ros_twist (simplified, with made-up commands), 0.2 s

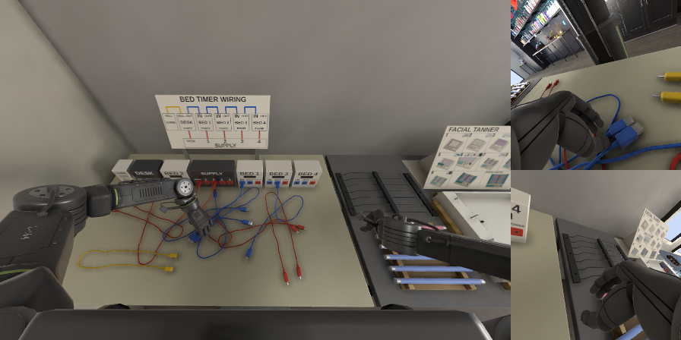R 359 -380 133, 10 10 -99, 71 -71 0, 27, tips 13 19 104, 17 59 105, 3 59 105, -11 59 102, -23 62 91. L 368 218 33, -11 9 -99, 68 73 0, 13, tips 13 -25 104, 18 -52 105, 4 -51 105, -11 -50 102, -23 -52 92. Base. Head 0 50. Camera 130 -1 705, 64 0 -77, 0 -100 0

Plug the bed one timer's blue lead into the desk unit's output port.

right_twist: {linear: {x: 0.000, y: 0.000, z: 0.000}, angular: {x: 0.00, y: 0.00, z: 0.00}}
right_gripper: {position: 0.028}
right_thumb: {thumb_x: 0.000, thumb_y: 0.000, thumb_z: 0.000}
right_index: {index_x: 0.000, index_y: 0.000, index_z: 0.000}
right_middle: {middle_x: 0.000, middle_y: 0.000, middle_z: 0.000}
right_ring: {ring_x: 0.000, ring_y: 0.000, ring_z: 0.000}
right_little: {little_x: 0.000, little_y: 0.000, little_z: 0.000}
left_twist: {linear: {x: -0.001, y: -0.001, z: -0.032}, angular: {x: 0.00, y: 0.00, z: 0.00}}
left_gripper: {position: 0.010}
left_thumb: {thumb_x: 0.000, thumb_y: -0.005, thumb_z: 0.000}
left_index: {index_x: 0.000, index_y: 0.000, index_z: 0.000}
left_middle: {middle_x: -0.005, middle_y: -0.004, middle_z: 0.000}
left_ring: {ring_x: 0.000, ring_y: 0.000, ring_z: 0.000}
left_little: {little_x: 0.000, little_y: 0.000, little_z: 0.000}
cmd_vel: {linear: {x: 0.000, y: 0.000}, angular: {z: 0.00}}
head: {pan: 0.00, tilt: 0.00}
